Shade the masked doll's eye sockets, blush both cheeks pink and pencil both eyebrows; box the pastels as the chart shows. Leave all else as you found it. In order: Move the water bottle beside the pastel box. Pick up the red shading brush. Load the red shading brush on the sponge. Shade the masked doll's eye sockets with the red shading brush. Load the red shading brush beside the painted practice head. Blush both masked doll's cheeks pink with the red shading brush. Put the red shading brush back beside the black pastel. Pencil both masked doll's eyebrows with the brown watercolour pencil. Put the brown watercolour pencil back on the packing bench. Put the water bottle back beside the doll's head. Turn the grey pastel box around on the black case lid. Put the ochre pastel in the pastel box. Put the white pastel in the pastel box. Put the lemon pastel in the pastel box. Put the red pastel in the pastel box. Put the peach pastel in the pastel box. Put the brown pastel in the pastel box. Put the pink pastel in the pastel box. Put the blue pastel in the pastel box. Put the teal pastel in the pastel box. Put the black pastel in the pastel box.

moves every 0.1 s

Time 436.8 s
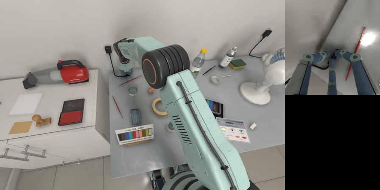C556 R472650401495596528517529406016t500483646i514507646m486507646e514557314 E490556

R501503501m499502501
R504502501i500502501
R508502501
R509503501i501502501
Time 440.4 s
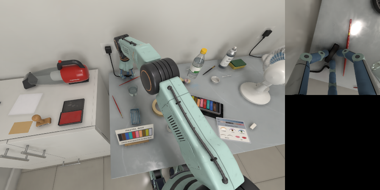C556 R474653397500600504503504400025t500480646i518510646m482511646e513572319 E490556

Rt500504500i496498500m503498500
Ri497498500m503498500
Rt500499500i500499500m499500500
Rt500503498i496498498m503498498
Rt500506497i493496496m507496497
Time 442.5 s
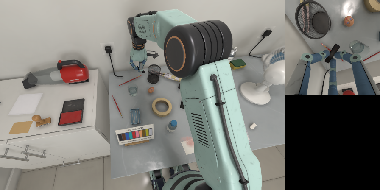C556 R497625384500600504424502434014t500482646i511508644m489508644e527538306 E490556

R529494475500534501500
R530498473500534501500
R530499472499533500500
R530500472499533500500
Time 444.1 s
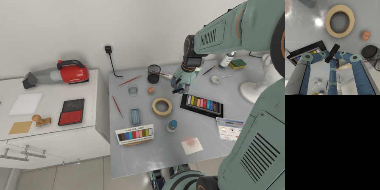C556 R548624346500600502475498597014t500482646i511508644m489508644e548511275 E490556

R524500496499533500500
R525500498500533500500
R526500499500534500500
R526500499499533500500
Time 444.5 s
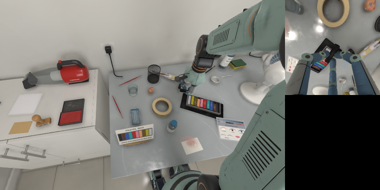C556 R559624345500600501525499597014t500482646i511508644m489508644e550510275 E490556

R526500500499533499500
R526500501500533499500
R526500501500533500500
R526500500500533500500
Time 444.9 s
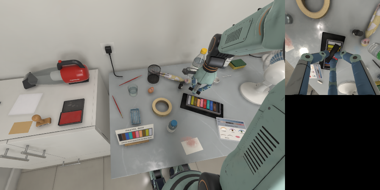C556 R571624345500600501568500573014t500482646i511508644m489508644e553511276 E490556

R526502499500534499500
R526503497500534499500
R527505495500534500500
R529506493500534500500
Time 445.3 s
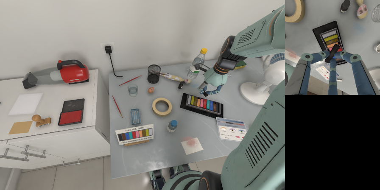C556 R583626343500600501596500530014t500482646i511508644m489508644e556512278 E490556

R529509491500533499500
R528511489499532499500
R525510488499530500500
R523509489500527500500
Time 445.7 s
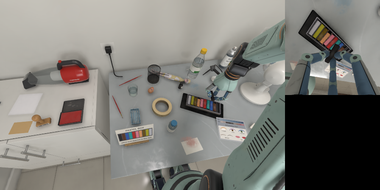C556 R594630339500600500598500483014t500482646i511508644m489508644e560513280 E490556

R517508492500520499500
R511505495500513499500
R505502497
R501500499500502500500
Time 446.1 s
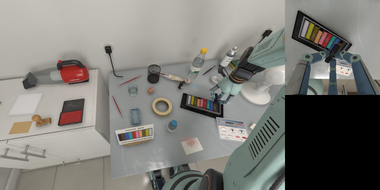C556 R598632336500600500594500466014t500482646i511508644m489508644e563514280 E490556

R500500500
hold
hold
hold
R503503500496499498500
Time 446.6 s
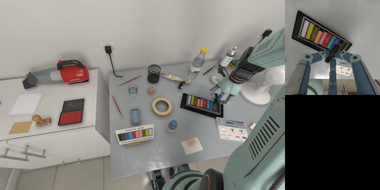C556 R599632337500600499594499466014t500482646i511508644m489508644e563514281 E490556

R507506500492499495500
R511511500487498493500
R514513500484497492500
R516515499482497491500
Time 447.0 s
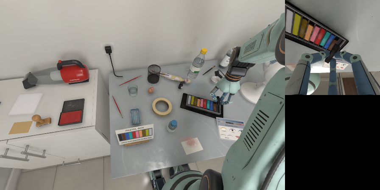C556 R604637336511597479594483471014t500482646i511508644m489508644e565519289 E490556

R516516499481498491500
R514515499483498492500
R510512500487498494500
R506512499493499497500
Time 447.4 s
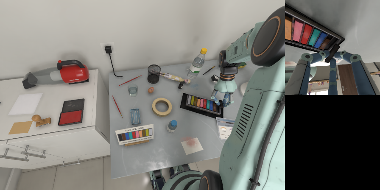C556 R610643335521589459593468479014t500482646i511508644m489508644e568529301 E490556

R503513499
R501511499
R499508500
R497505501
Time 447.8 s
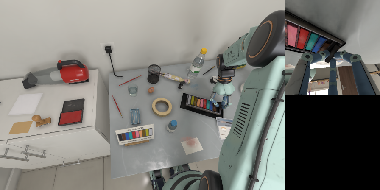C556 R610647335521588458592468479014t500482646i511508644m489508644e569532303 E490556

R496503502
R497501501501501503500
R499499500503503507500
R502499499505504511500t500506498i497496498
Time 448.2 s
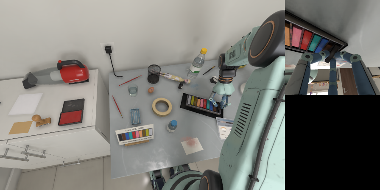C556 R609647335514591460594475476014t500482646i511509644m489508644e570532303 E490556

R504501499507505514500
R504504499509505514500
R505505499510505512500
R503503499507503507500
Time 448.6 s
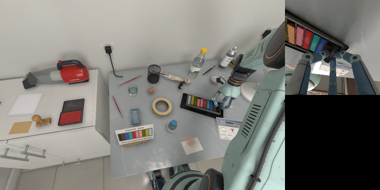C556 R610649335495596472595496468014t500482646i510508644m489508644e576531300 E490556

hold
hold
hold
Rt500504499i498498499m501498499
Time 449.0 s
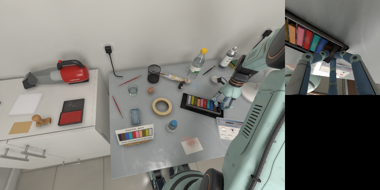C556 R610649335494596473594497467014t500482646i510508644m489508644e577531299 E490556

Rt500501500i500499500m500499500
Rt500498500i502501500m498501500
Rt500496500i504502500m497502500
hold
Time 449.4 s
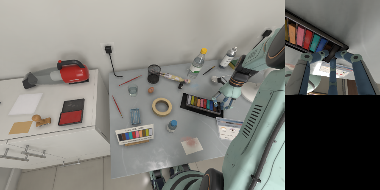C556 R610649335494596473594497467019t500479646i512510644m487510644e577531299 E490556

Ri502501500m498501500
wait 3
Ri501501501
Ri502501501
hold
hold
R500491500
R497481502501500500500t500495500i508504502m494503501
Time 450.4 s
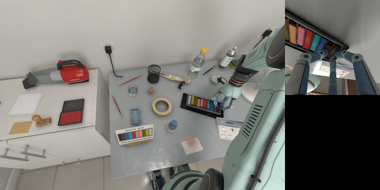C556 R610648335494596473594497467022t500478647i514511645m485510645e576530299 E490556

R488474506504500499500t500483500i519509502m482509502
R479471510508500498500t500473500i528514501m472515501
R472468514511500497500t500466500i533518501m466518501
R469467516512501497500t500462500i535519500m465519500
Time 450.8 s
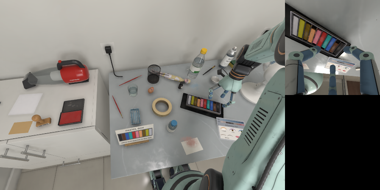C556 R602635339497599484594498467080t500451647i541524647m459524647e568521291 E490556

R471471515511501498500t500468500i526515501m474515501
R476476512509500498500t500483500i519510499m482510499
R482483509507500499500t500493500m491505499
R489488506505500500500t500496499i504502499
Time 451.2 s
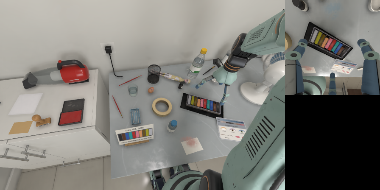C556 R592625345500600498594499466142t500420648i570540647m431540647e560514282 E490556

R494494503
Rt500499499
R500501500500500500500
R501500500
